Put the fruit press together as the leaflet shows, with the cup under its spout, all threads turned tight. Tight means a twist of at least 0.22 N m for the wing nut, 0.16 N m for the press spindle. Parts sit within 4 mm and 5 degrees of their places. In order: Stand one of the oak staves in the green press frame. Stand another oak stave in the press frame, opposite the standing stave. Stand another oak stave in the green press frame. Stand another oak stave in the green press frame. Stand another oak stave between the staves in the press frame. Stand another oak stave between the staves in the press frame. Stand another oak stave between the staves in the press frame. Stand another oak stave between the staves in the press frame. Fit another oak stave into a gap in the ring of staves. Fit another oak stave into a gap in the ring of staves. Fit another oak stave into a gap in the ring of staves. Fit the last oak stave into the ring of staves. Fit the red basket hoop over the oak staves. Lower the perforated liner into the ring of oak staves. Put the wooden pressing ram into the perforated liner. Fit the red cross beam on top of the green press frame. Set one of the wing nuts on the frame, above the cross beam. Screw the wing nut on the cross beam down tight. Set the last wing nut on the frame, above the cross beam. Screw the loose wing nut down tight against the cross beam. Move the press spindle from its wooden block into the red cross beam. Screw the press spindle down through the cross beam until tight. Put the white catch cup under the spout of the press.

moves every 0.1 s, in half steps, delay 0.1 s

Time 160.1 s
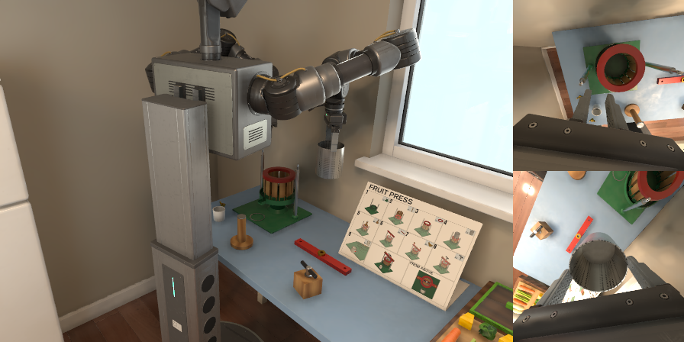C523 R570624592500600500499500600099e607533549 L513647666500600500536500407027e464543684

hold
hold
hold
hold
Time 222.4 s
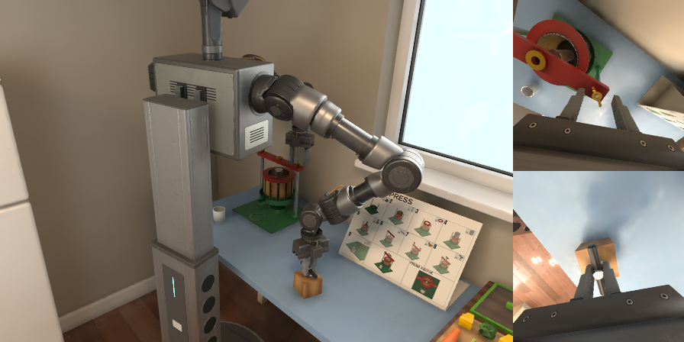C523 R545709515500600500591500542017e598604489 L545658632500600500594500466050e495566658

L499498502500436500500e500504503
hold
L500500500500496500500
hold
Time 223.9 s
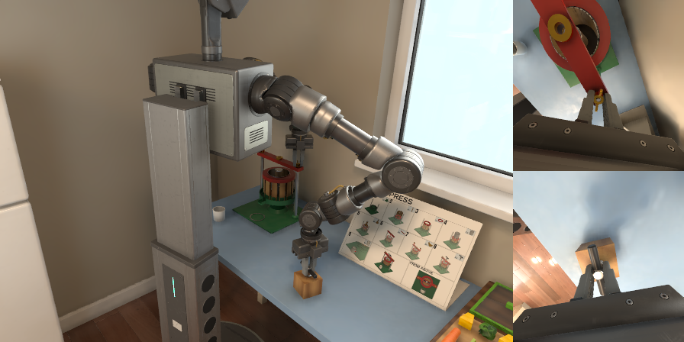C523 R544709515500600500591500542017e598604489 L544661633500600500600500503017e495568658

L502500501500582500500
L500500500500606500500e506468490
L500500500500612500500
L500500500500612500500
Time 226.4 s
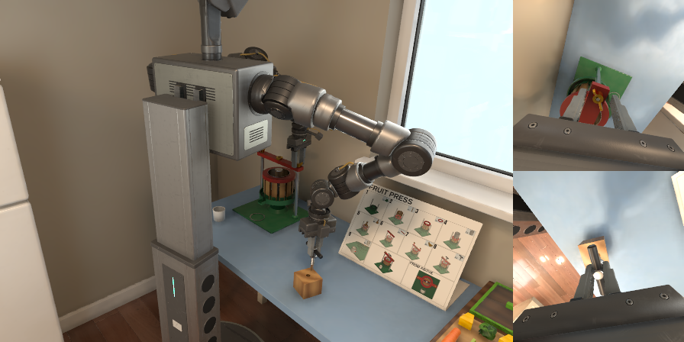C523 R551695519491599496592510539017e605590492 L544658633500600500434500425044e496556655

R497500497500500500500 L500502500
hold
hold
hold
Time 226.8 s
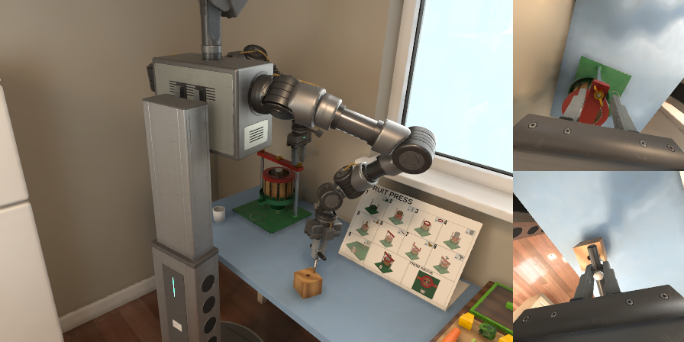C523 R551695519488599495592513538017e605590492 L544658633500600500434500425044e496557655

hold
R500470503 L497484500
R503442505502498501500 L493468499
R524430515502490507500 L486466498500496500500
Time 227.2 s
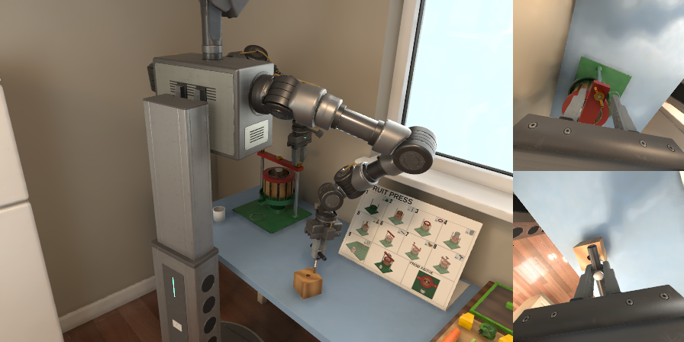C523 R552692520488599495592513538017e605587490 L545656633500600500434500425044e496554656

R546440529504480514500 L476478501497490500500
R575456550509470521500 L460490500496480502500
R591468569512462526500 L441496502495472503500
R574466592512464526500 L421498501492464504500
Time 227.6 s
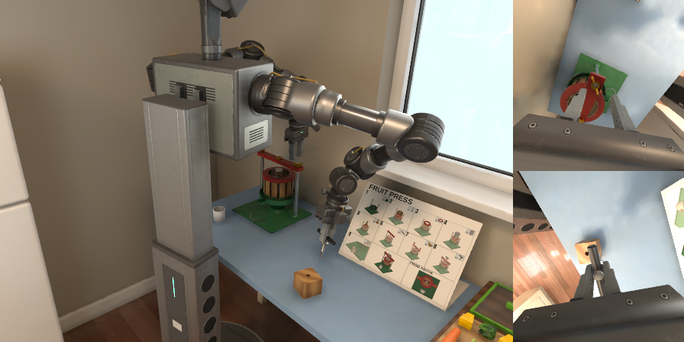C523 R562681526478597497583520552017e605577486 L539652632499600499442498419044e491553662

R541454613512474523500 L407496502490458505500
R492446621507498519500e529496580 L399496501490454505500
R459442623501522514500 L394496502492454506500
R437440617497530510500 L393496499491454508500
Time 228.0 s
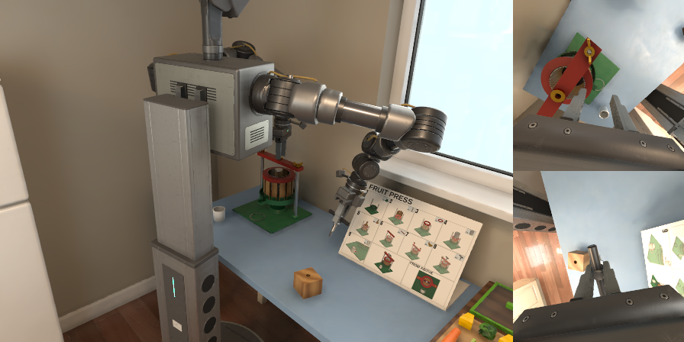C523 R568672548463593500573529563017e611576500 L521651633498600492468492406044e479555675

R430442611497528510500 L395498497491454511500
R430444608497526510500 L399502499491452511500
R431444609497526510500e510494608 L399510499492450512504e433518543
R430442614497526510500e506488617 L399520499491446514500e430524543
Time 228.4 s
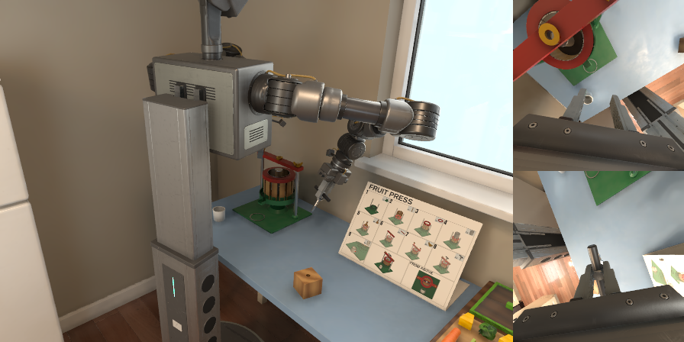C523 R557662568458591505580534549017e613577515 L502651632496599486496486401044e468557684

R430442611495526512500e498486614 L403530500490446515508
R427440611495526512500e490486617 L408542501491444516500
R428442610495524512500 L413554497493446518505
R429442612495524512500 L424566496493446518500
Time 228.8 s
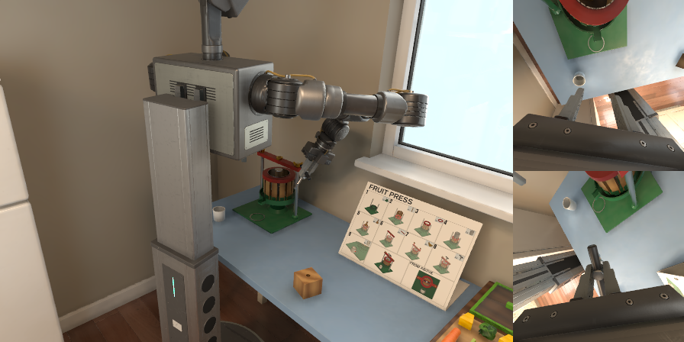C523 R543651590453588510585541533017e614574538 L483656632493597478534482408052e454564691

R433444611494524510500 L436574498493448518507
R431442612492526512500 L448584500494450519500
R433442613494526510500e460476600 L457590498494452519506
R440448617495522503500e450464609 L463594497494454519500
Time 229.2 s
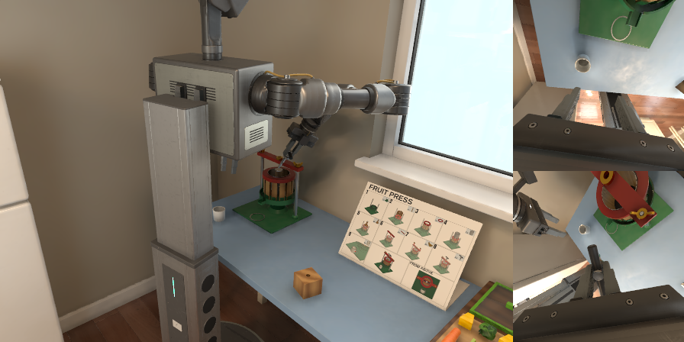C523 R527638616448584514585550514017e606570566 L469673632490595470570485430070e439582695

R455456619494516492500e436450616 L467594498496456517506
R478472613493502471500 L470592498496460517500
R503488599492486451500 L474582499497462516500
R521502583489478441500 L479564498497468516500
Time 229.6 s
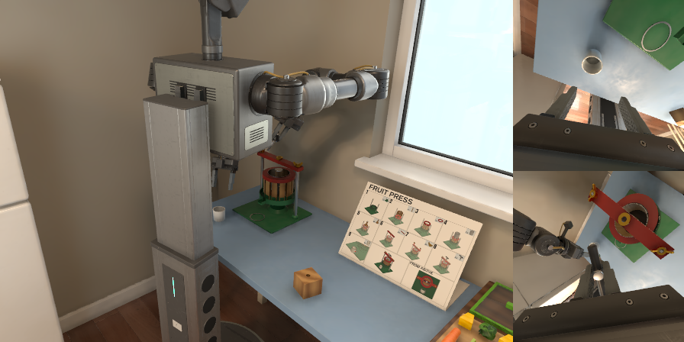C523 R520630638459590513591541506017e589557590 L462692631488592463589494454076e432597692

R530508570489476441500 L483546499498472512504
R533512551489478448500e377438577 L490544499499484507500
R528516535490482460500e394448554 L493552499
R520528520494490476500e433478533 L497550497
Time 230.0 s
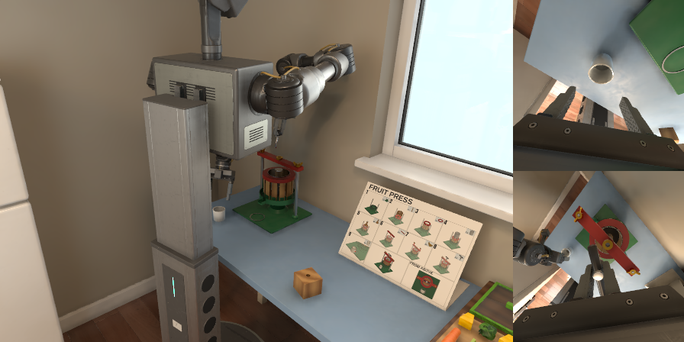C523 R524632652493600502598507519017e565544607 L459703632487591460595500469080e430604689

R512538513 L500540497
R506532505 L503522500
hold
hold
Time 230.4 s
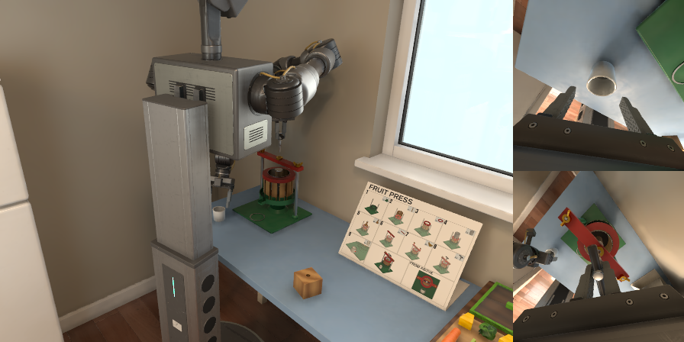C523 R526638654500600500598500521017e561546609 L459710631487591460595500469080e430607688

L498500499
hold
hold
R501514498 L503518500
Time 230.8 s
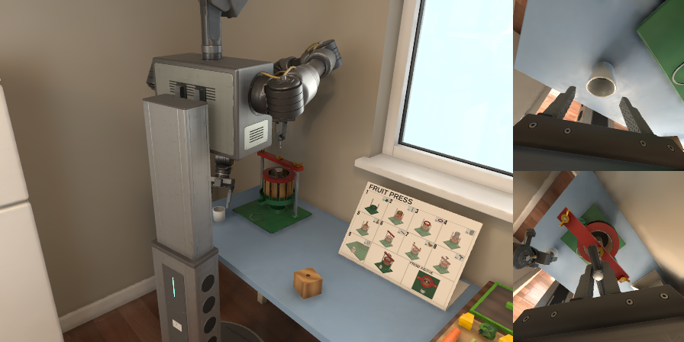C523 R526638654500600500598500521017e561546609 L458710631487591460595500469080e430607688

R501528498 L504538498500498500500e513518488
R498532499 L503546497e513524485
R500522500501500498500 L500538500
R498512499 L498524499
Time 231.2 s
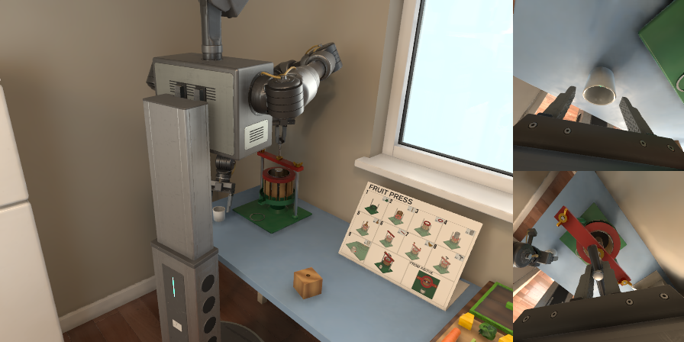C523 R526643654500600500598500521017e561549610 L459716631487591460595500470080e432610686

hold
L500500500
L500498500500500500472
hold
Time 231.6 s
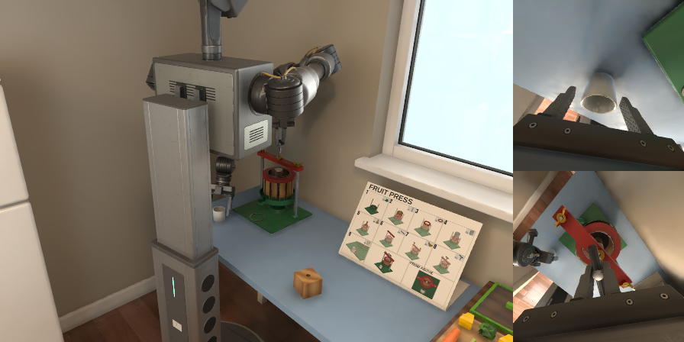C523 R526644654500600500598500521017e561550610 L459719631487591460595500470080e432612684

L500500500
hold
hold
hold
L500500500500500500496
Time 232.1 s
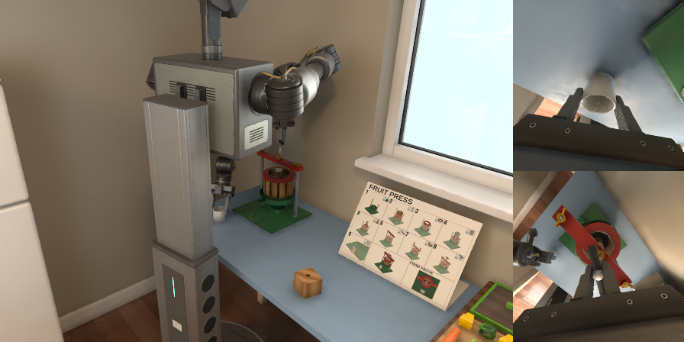C523 R526644654500600500598500521017e561550610 L459719631487591460595500470055e432612685

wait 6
R500510500
R501520498
R501526498
R500524500500506500500
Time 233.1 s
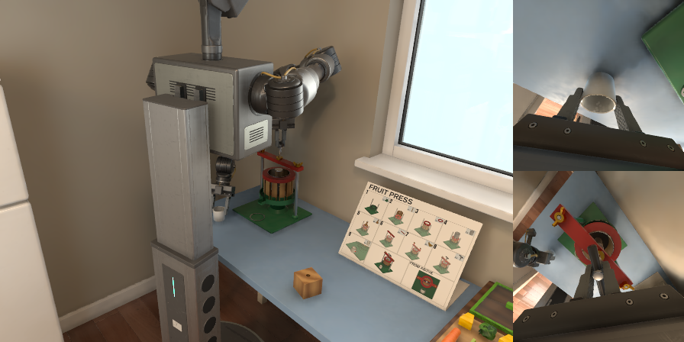C523 R526648654500600500598499521017e561552611 L459719631487591460595500470055e432612685

R498516499500544500500
R498506499500588500500
R500502500502614501500e507514498
R500504500500610500527
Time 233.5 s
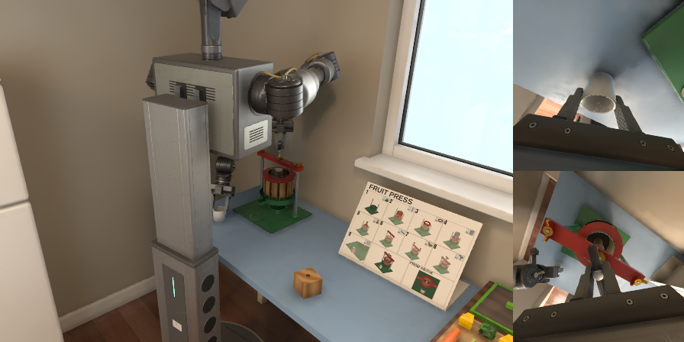C523 R526650654500600500596500473017e562557611 L459719631487591460595500470055e432612685

R501502498500574500500
hold
hold
R500498500500500500528
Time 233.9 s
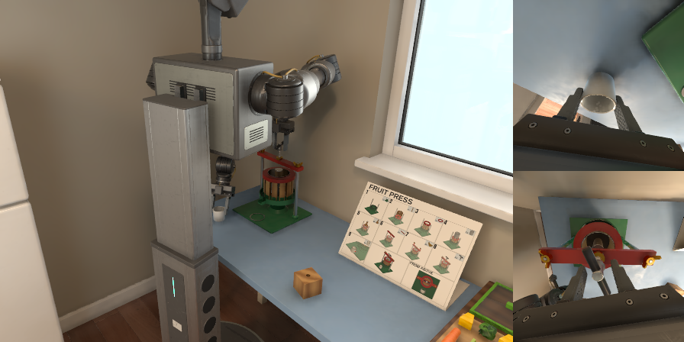C523 R526650654500600500583500444044e562558611 L459719631487591460595500470055e432612685

R499490502e497482500
R502482501e496468499
R524484502500496500500e505466494
R550494503500494500500e522480487
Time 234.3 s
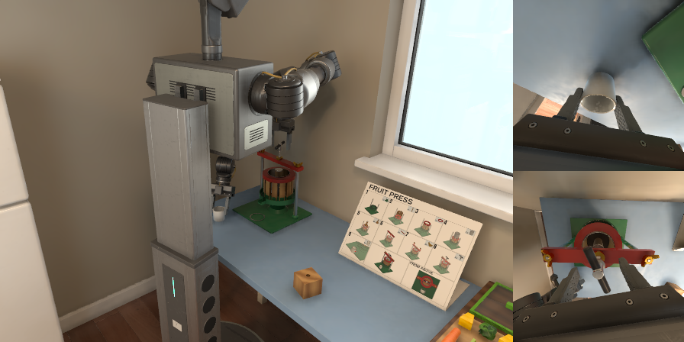C523 R527648654500600500583500444072e562553610 L459719631487591460595500470055e432612685

R559500505500492500500
R550504506500492500500
R537502500500492500500
R532502490500492500500
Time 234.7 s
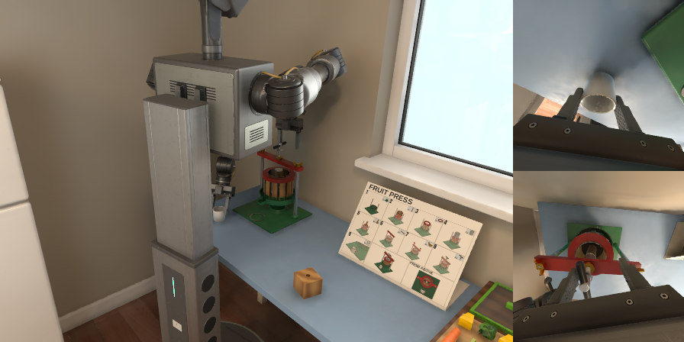C523 R537648655500600500586500449072e566552608 L459719631487591460595500470055e432612684

R524500478500492500500
R519502469500492500500
R507502464500492500500
R498502462500490500500
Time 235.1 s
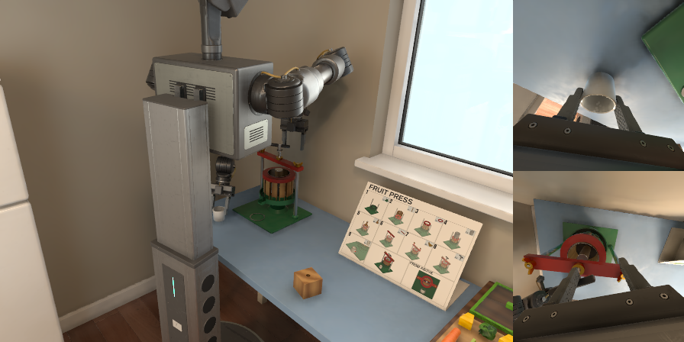C523 R541648651500600500588500453072e570552605 L459719631487591460595500470055e432612684

R486500464500490500500
R476500469500492500500
R467502477500492500500
R466502487500490500500
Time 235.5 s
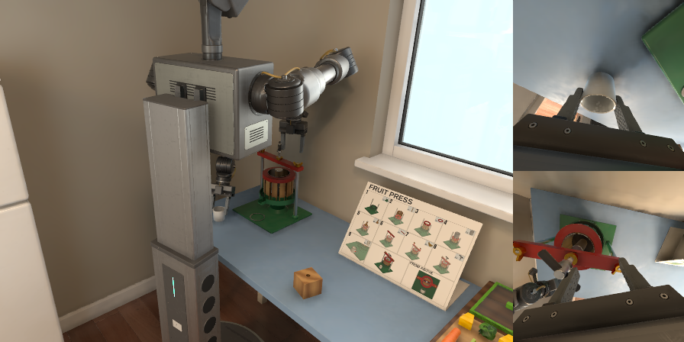C523 R537649644500600500591500459072e573551603 L459719631487591460595500470055e432612684

R467502498500490500500
R468502510499492502500
R472502524499492502500
R479500532500492500500
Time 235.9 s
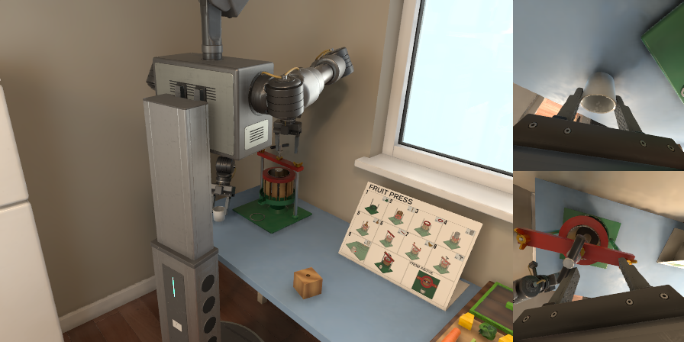C523 R532649645500600500593500463072e570552605 L459719631487591460595500470055e432612684

R489500538500492500500
R501500543500492500500
R511502546500492500500
R520502541500492500500
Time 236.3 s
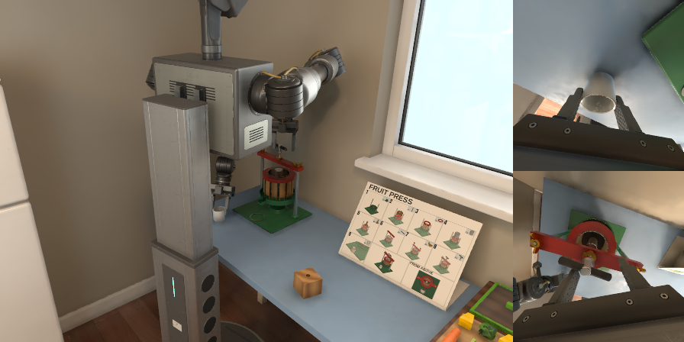C523 R531649653500600499595500470072e563552609 L459719631487591460595500470055e432612684

R527502530503492500500
R533502523503492500500
R535502511501492498500
R535502498500492500500
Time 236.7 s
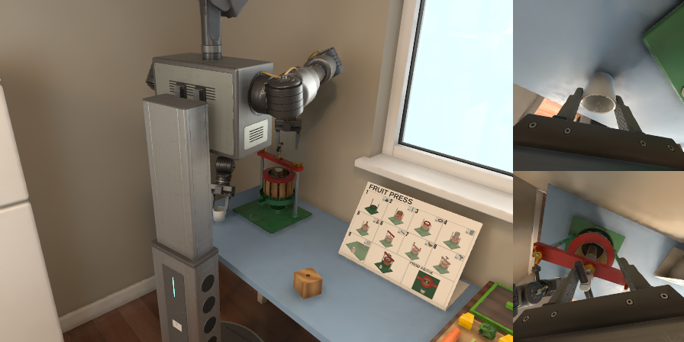C523 R535650658500600500597500475072e563553610 L459719631487591460595500470055e432612684

R533502486500492500500
R528502476500492500500
R517502467500492500500
R508500462500492500500
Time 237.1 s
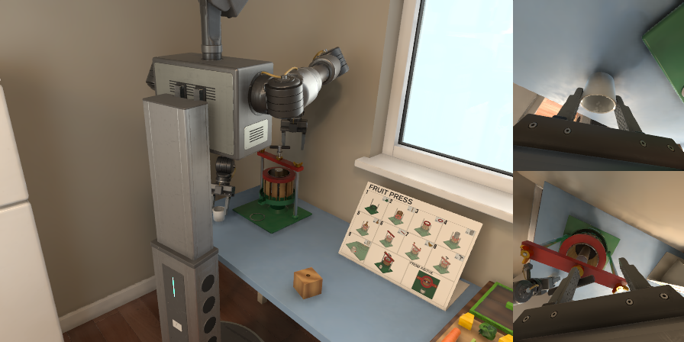C523 R541650655500600500598500480072e567552608 L459719631487591459595500470055e432612684

R495500462500492500500
R486500464500492500500
R476502469500490500500
R471502478500490500500
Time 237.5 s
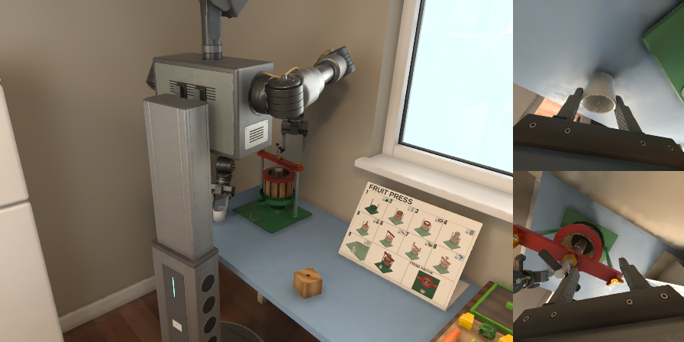C523 R540650648500600501599500486072e572551604 L459719631487591460595500470055e432612685

R468502489500490500500
R466502500499492502500
R467502514499492502500
R471500522500492500500
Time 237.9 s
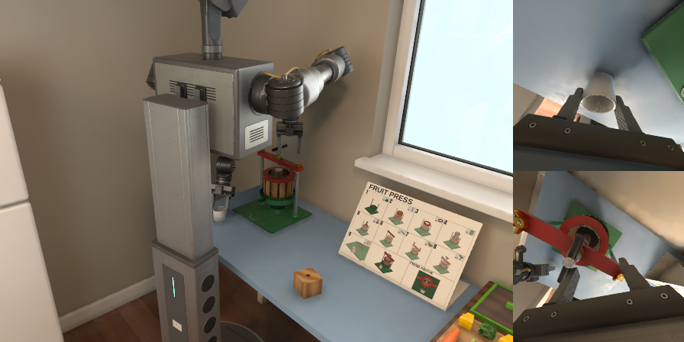C523 R534651647500600500600500492072e568552606 L459719631487591460595500470055e432612684

R480500517
R491500508500498500500
hold
hold
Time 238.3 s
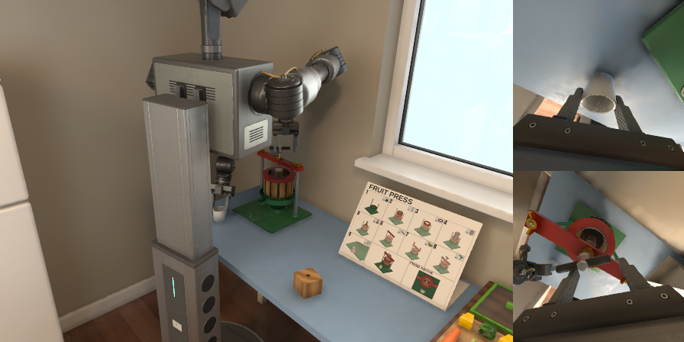C523 R531651650500600500600500495072e566552608 L459719631487591460595500470055e432612685

hold
hold
R499500517500496500500
R494500535500494500500
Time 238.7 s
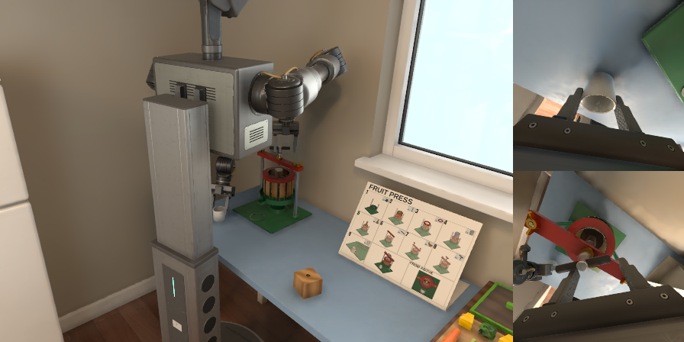C523 R531651650500600500600500496072e565552608 L459719631487591460595500470055e432612684

R500500547500492500500
R507502545500492500500
R516502540500492500500
R524502531501492498500
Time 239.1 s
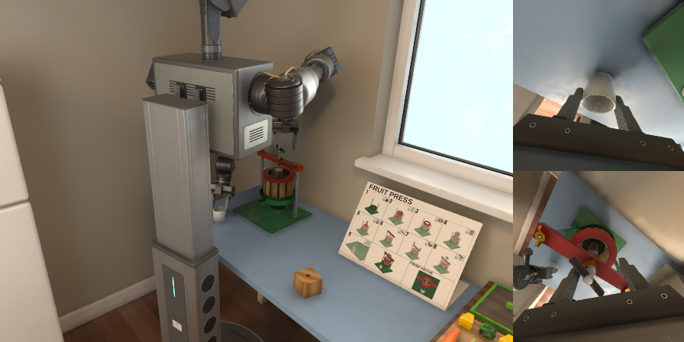C523 R532651659500600500600500502072e559553611 L459719631487591459595500470055e432612684

R531502519501494498500
R533502507500494500500
R535502496500492500500
R533502486500492500500
